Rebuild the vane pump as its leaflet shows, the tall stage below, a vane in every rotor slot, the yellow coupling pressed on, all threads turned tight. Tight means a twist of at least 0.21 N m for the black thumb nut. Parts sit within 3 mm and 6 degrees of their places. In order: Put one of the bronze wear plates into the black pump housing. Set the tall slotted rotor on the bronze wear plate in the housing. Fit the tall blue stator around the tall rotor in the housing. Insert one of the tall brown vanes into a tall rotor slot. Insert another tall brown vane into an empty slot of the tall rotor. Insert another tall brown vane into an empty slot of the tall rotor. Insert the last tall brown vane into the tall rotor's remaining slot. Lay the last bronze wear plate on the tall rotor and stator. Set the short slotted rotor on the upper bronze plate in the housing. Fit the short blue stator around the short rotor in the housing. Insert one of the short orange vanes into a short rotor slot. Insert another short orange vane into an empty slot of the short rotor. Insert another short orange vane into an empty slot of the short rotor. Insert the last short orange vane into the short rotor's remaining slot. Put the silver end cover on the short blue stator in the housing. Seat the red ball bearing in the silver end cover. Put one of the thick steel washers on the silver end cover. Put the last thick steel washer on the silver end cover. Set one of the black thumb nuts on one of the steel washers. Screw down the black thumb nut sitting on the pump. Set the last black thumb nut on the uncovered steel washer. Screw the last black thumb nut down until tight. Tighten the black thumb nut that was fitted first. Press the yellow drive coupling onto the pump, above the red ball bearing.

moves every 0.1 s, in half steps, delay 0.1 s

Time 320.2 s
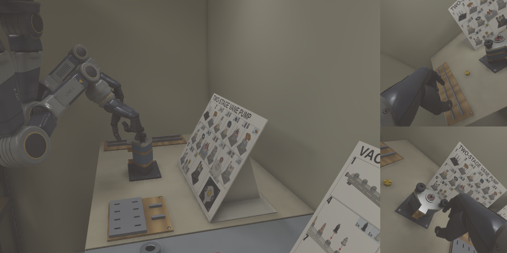C516 R445577493500600500598500522026t515518624i514573625m507543574r490540566l478539560e400558418 L416565565500600500403500477028t515483624i515424625m507457574r490460566l479461560e357560511

R511502522i501501500
R518500514i500505501
R523500507i500508501
R526500498i499509501
R526500491i499510501
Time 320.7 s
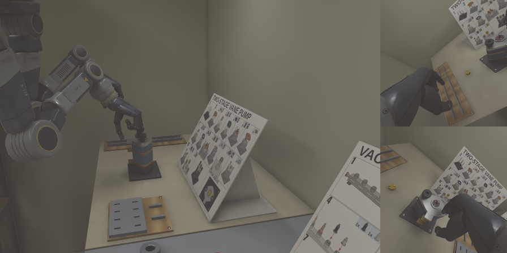C516 R447578499500600500597500523023t515518624i517569625m507543574r490540566l478539560e406556421 L416565566500600500403500477028t515483624i515424625m507457574r490460566l479461560e357560512

R524500482i498510501
R522500476i497511501
R513500467i498509500
R500500467i497501499
R489500473i497497499
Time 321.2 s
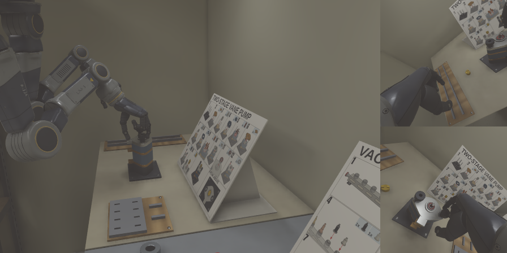C516 R452578496500600500597500523031t515518624i516584626m506543574r490540566l478539560e405557420 L416565566500600500403500477028t515483624i515424625m507457574r490460566l479461560e357560512

R481500482i498494500
R474498492i499493500
R473498498i501491500
R475500507i502489500
R474500515i502488500
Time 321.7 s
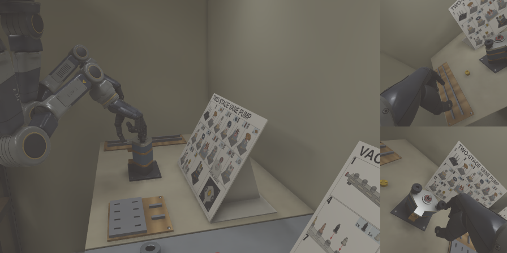C516 R448578491500600500598500522032t515518624i512585625m506543574r490540566l478539560e399558417 L416565565500600500403500477028t515483624i515424625m507457574r490460566l479461560e357560511

R475500524i503488500
R488500527
R501502524i501499500
R510502520i501502500
R520500513i500505500
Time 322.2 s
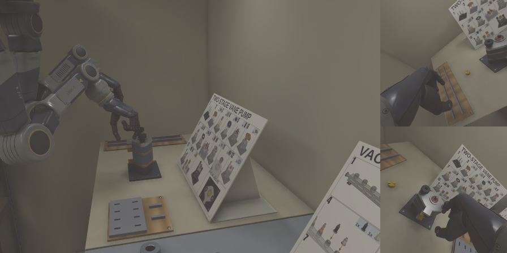C516 R444578496500600500597500523024t515518624i516569625m507543574r490540566l478539560e402558419 L416565566500600500403500477028t515483624i515424625m507457574r490460566l479461560e357560512

R525500506i500507501
R527500499i499509501
R526500491i498510501
R524500482i498510500
R522500476i497511500
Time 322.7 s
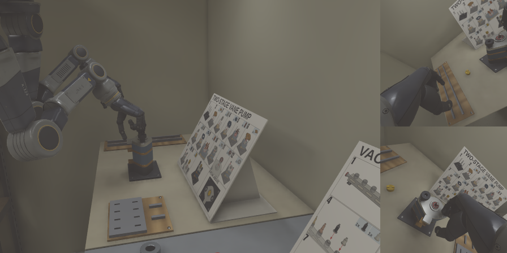C516 R449578499500600500597500524024t515518624i517570625m506543574r490540566l478539560e406556421 L416565566500600500403500477028t515483624i515424625m507457574r490460566l479461560e357560512

R516500475i497511500
Ri497503500
Ri498498500
Ri498496500
Ri499495500
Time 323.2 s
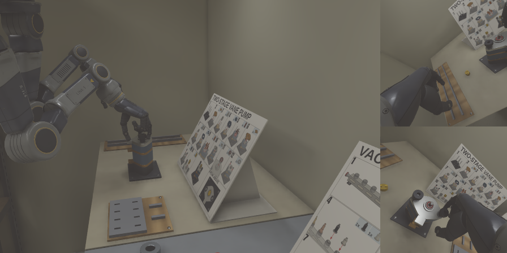C516 R452578496500600500597500523031t515518624i514584625m506543574r490540566l478539560e405557420 L417565565500600500403500477028t515483624i515424625m507457574r490460566l479461560e357560511

Ri500493500
R499498498i501492500
Ri502491500
Ri502491500
R495498494i502491500
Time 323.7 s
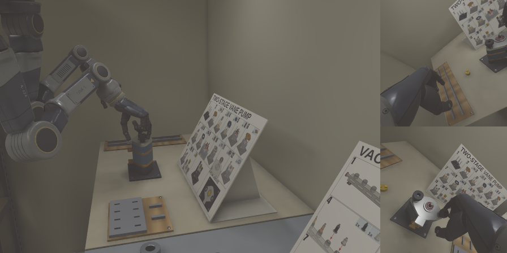C516 R453578496500600500597500523030t515518624i514581625m506543574r490540566l478539560e405557420 L416565565500600500403500477028t515483624i515424625m507457574r490460566l479461560e357560511

R492498486i502490500
R485500481i501489499
R480500480i501488499
R473500485i501486498
R470500493i502485498
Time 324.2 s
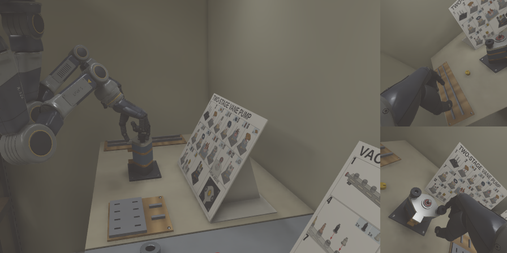C516 R452578493500600500598500522030t515518624i514582626m506543574r490540566l478539560e402558418 L416565566500600500403500477028t515483624i515424625m507457574r490460566l479461560e357560511

R467500503i503485498
R468500514i503488499
R481500517i502498500e514498505
R490502520i501503501e522496509
R499500518i499508501e521494511
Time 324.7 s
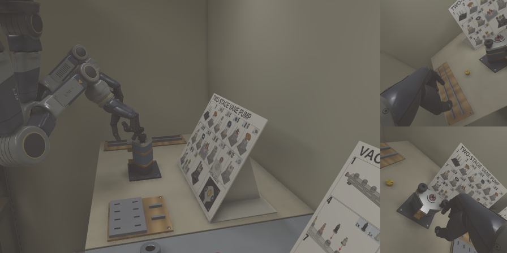C516 R445578494500600500597500523022t515518624i516567624m507543574r490540566l478539560e400558418 L416565565500600500403500477028t515483624i515424625m507457574r490460566l479461560e357560512

R506500518i499510501e523492513
R513498513i498510501
R520500510i498511501
R527500502i498511501
R528500494i498511501
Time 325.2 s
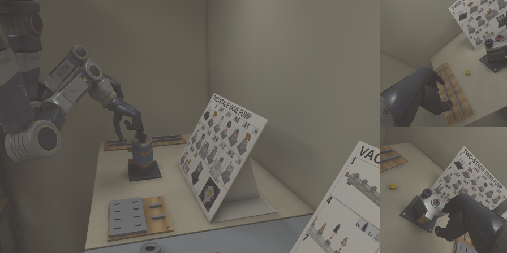C516 R446578499500600500597500523025t515518624i516572625m507543574r490540566l478539560e406556421 L416565566500600500403500477028t515483624i515424625m507457574r490460566l479461560e357560512

R526500485
R523500477i498509500
R514500472i498505499
R501498472i498500499
R490498477i499497500
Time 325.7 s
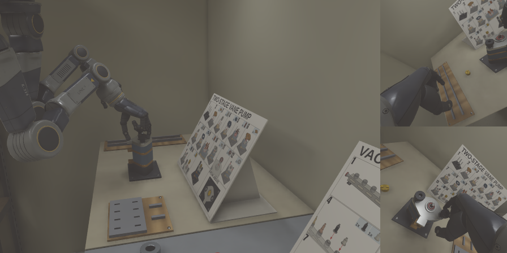C516 R452578496500600500597500523031t515518624i514584626m506543574r490540566l478539560e406557420 L417565566500600500403500477028t515483624i515424625m507457574r490460566l479461560e357560512

R482500483i500495500
R479500489i501493500
R474500492i502491500
R472500499i502488500
R469500509i503487500
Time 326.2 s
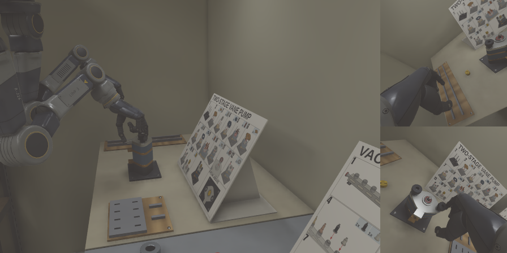C516 R449578492500600500598500522032t515518624i512586625m506543574r490540566l478539560e400558417 L416565565500600500403500477028t515483624i515424625m507457574r490460566l479461560e357560511

R472500519i503486500
R482500526i503491499
R497500525i502497500
R507502522i501501500
R515500516i500503501
